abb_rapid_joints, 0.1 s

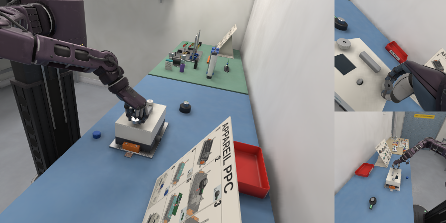R joints 98 52 -113 114 53 -51 64, 517 -150 978, 1 0 -100, 97 25 1, 22, tips 13 21 104, 20 54 106, 5 56 106, -9 34 55, -18 33 50. Torso joints 705. Base. Camera 817 -650 1358, -31 81 -50, 90 42 11
MoveAbsJ [98.3,52.1,-113.3,114.2,52.9,-50.8,63.8], vmax, fine, tool0;
g_MoveTo 21.6;
Set_thumb [12.8,20.8,104.4];
Set_index [19.9,54.3,105.7];
Set_middle [5.2,55.6,105.7];
Set_ring [-8.7,34.2,55.0];
Set_little [-17.7,33.0,49.8];
Set_torso [704.9];
Set_base [0.0,0.0,0.0];

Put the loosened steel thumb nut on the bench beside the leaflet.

g_MoveTo 5.9;
Set_thumb [13.3,27.3,102.9];
Set_index [19.8,52.1,105.0];
Set_middle [5.2,52.1,104.2];
Set_ring [-8.8,34.3,54.8];
Set_little [-18.1,33.0,49.2];
Set_base [-0.1,0.0,0.0];
